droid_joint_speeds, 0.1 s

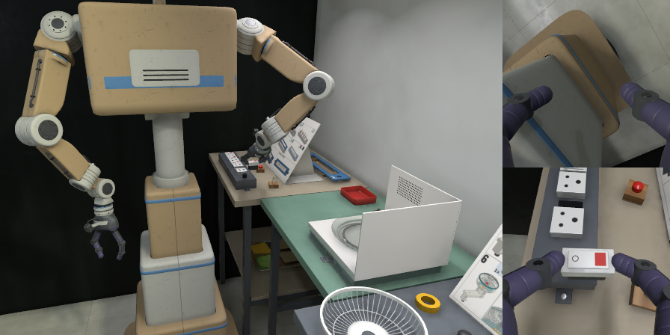R joints -54 44 -37 115 45 -8 116, 149 -343 980, 76 1 -65, 2 -100 1, 38, tips 0 -26 145, 0 28 146. L joints -30 18 -42 73 -1 -46 -77, -57 224 757, -17 -2 -98, 53 84 -11, 58, tips 0 38 146, 0 -37 147. Torso joints 755. Base. Camera -1195 49 1454, 91 -26 -34, -27 -96 1

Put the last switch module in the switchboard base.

[0.41, -0.66, -0.18, 0.28, 0.01, -0.55, -0.88, 0.82, 0.000, 0.000, 0.000, 0.000, 0.000, 0.000, 0.00, 0.00, 0.00, 0.00, 0.00, 0.00, 0.00, 0.53, 0.000, 0.000, 0.000, 0.000, 0.000, 0.000, 0.000, 0.000, 0.000, 0.00]
